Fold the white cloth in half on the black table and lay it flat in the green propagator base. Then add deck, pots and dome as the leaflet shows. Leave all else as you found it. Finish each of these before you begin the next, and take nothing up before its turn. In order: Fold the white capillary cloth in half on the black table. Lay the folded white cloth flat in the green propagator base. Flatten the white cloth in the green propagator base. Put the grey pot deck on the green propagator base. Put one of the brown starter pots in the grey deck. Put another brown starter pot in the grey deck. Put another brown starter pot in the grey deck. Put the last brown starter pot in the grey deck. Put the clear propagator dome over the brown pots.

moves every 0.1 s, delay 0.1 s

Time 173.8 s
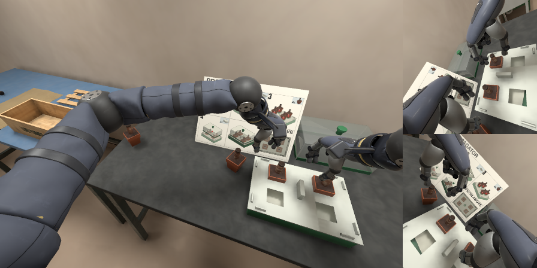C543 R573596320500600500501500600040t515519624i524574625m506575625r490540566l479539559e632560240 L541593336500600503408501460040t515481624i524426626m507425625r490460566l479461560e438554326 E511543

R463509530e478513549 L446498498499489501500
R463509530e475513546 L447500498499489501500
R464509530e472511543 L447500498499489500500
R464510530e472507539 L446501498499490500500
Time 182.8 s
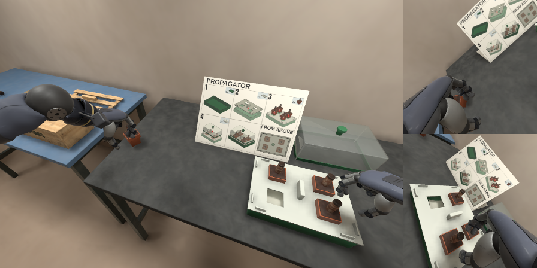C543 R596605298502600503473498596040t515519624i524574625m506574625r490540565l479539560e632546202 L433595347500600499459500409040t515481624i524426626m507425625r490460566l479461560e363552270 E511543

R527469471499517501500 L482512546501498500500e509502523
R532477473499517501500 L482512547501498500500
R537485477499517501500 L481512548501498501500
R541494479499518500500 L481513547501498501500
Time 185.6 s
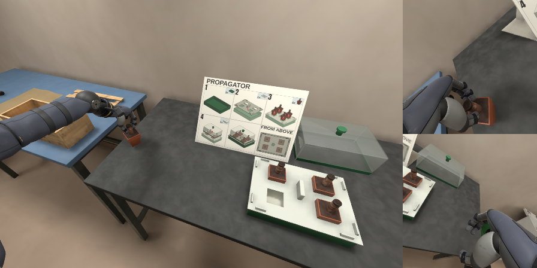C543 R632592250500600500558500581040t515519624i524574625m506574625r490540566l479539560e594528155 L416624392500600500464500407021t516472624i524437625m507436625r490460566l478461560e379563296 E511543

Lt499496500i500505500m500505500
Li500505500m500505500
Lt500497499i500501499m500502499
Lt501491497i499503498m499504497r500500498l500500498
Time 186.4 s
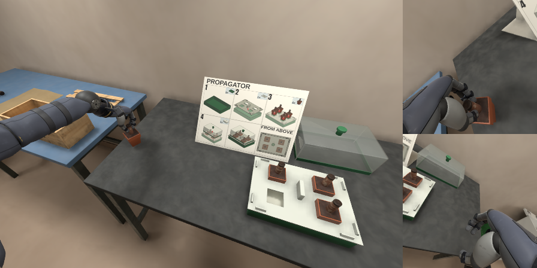C543 R632592250500600500558500581040t515519624i524574625m506574625r490540566l479539560e594528155 L416624392500600500464500407013t516468624i523440625m506440625r490460563l479461557e379563296 E511543

L520480490500504500500t501485495l501500498
L535485481500508500500r500500497l500500498
L544489476500510500500
L546492475500510500500r500499497l500500498
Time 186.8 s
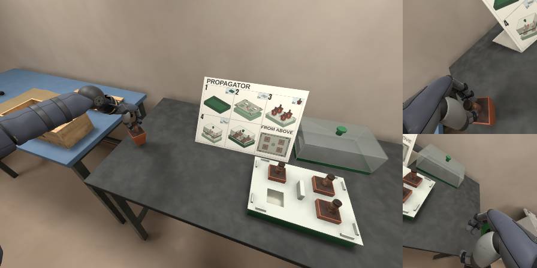C543 R632592250500600500558500581040t515519624i524574625m506574625r490540566l479539560e594528155 L428617386500600500457500410013t516468624i524441625m506440625r490460560l479460554e378561295 E511543

L547493475500510500500e502496503
L547494474499510500500l500499498e505496507
L547494475499510500500r499499498e507498509
L547495475499510500500
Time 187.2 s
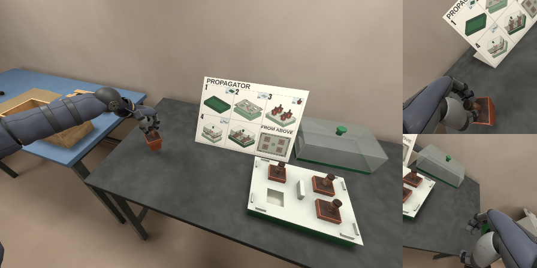C543 R632591250500600500558500581040t515519624i524574625m506574625r490540566l479539560e594527155 L448613374499600500443500418013t516468624i524441625m506440625r490459557l479460552e379560296 E511543

L547494475500510500500
L547494474500510499500r500498499l500499499
L547494475500510499500
L547495475500510500500
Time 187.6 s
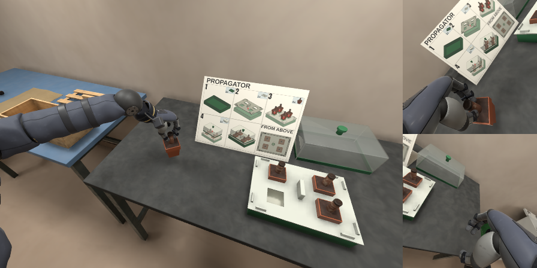C543 R632591250500600500558500581040t515519624i524574625m506574625r490540566l479539560e594528155 L469610363500600501431500427013t516468624i524441625m506440625r490457556l478459551e384560302 E511543

L547494475500510500500
L546494475499510500500e525499519
L546494475499510500500e526496519
L547494474500510500500
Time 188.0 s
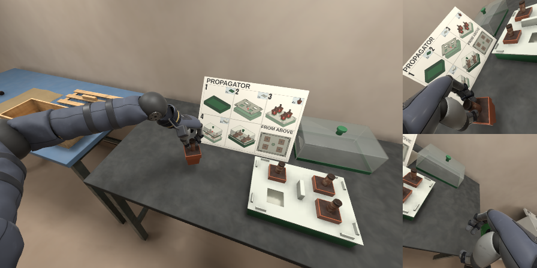C543 R632591250500600500558500581040t515519624i524574625m506574625r490540566l479539560e594528155 L490609352500600500421500439013t516468624i524441625m506440625r490457555l478458551e393561310 E511543

L547494474500510499500
L547494475500510499500
L546494475500509500500
L546494475500509500500
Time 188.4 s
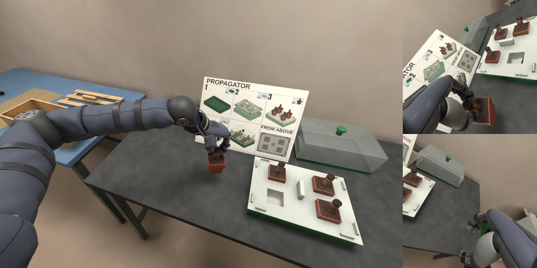C543 R632592250500600500558500581040t515519624i524574625m506574625r490540566l479539560e594528155 L511606340500600500412500452013t516468624i524441625m506440625r490457555l478458551e408561318 E511543

L546494475500510500500e541496513
L547494475500510500500e542495511
L547494475500510499500e544497508
L546494474500510499500e546499505
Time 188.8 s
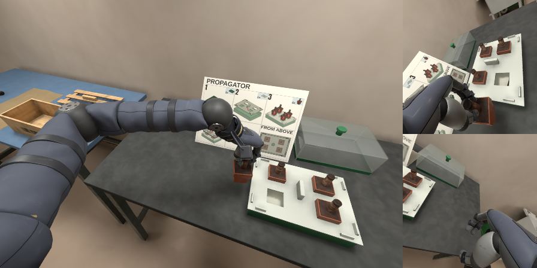C543 R632592250500600500558500581040t515519624i524574625m506574625r490540566l479539560e594528155 L532604329500600500406500465013t516468624i524441625m506440625r490457555l478458551e426560324 E511543

L546495475501510499500e545496503
L546497475501510500500e545497500
L537502480500508500500
L523510487500505499500
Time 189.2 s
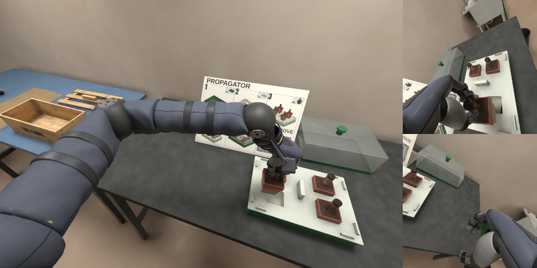C543 R632591250500600500558500581040t515519624i524574625m506574625r490540566l479539560e594528155 L552602318500600501402500480013t516468624i524441625m506440625r490457555l478458551e447559325 E511543

L510511494500502499500
L502505499
hold
hold
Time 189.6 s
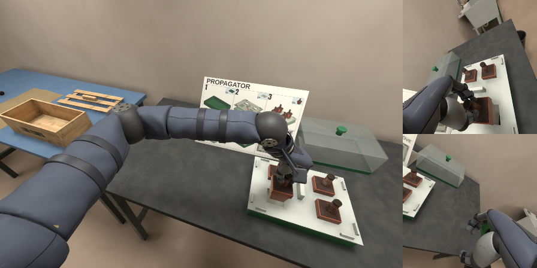C543 R632592250500600500558500581040t515519624i524574625m506574625r490540566l479539560e594528155 L557606316500600501401500483013t516468624i524441625m506440625r490457555l478458551e454561324 E511543

L500501499
L500508500500501499500
L500517500499502499500
L499522500499502499500
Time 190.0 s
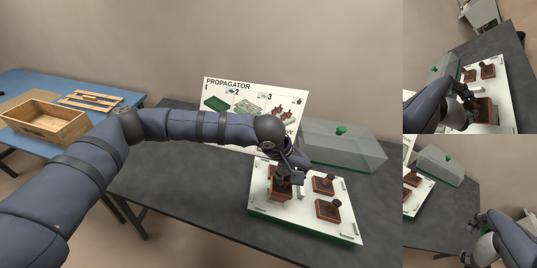C543 R632592250500600500558500581040t515519624i524574625m506574625r490540566l479539560e594528155 L557610316501600500401501485013t516468624i524441625m506440625r490457555l478458551e453564324 E511543

L499523500
L500519501
L500515500
L500512500
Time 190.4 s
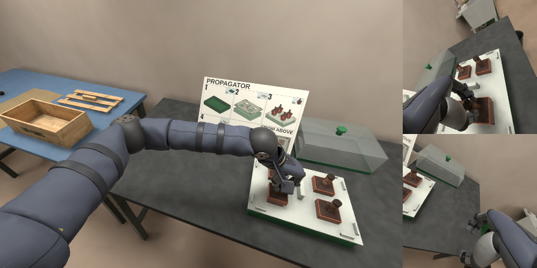C543 R632592250500600500558500581040t515519624i524574625m506574625r490540566l479539560e594528155 L557618316502600500401502485013t516468624i524441625m506440625r490457555l478458551e452569323 E511543

L500510500
L500505500
hold
hold
L499501500500500501500t500488497i499506498m500506498
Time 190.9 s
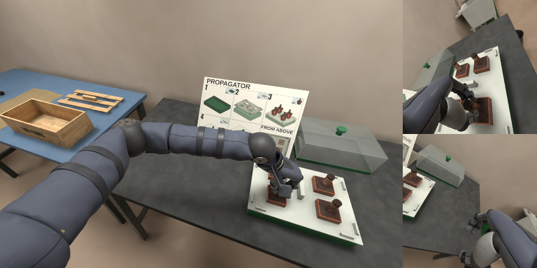C543 R632592250500600500558500581040t515519624i524574625m506574625r490540566l479539560e594528155 L557621316502600500401502485013t516469624i524441625m506440625r490457555l478458551e452571323 E511543

Lt500496499i500502499m500502499
Lt500501500i500499500m500499500
Lt500502500i500498500m500498500
L500500500t500503500i500497500m500497500
L500500500t500504500i500496500m500496500
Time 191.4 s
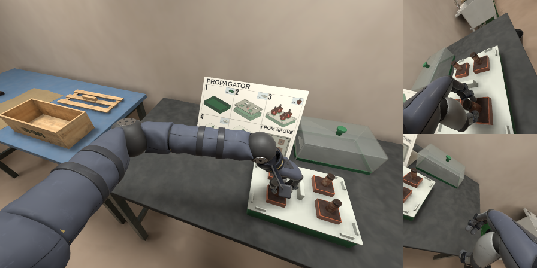C543 R632592250500600500558500581040t515519624i524574625m506574625r490540566l479539560e594528155 L557621316501600500401501485016t516470624i524439625m506439625r490457555l478458551e452571323 E511543

Lt500511500i500487500m500487500r500502504l500501504
Lt500508500m500489500l500501503
Lr500502507l501502506
Ll501501502
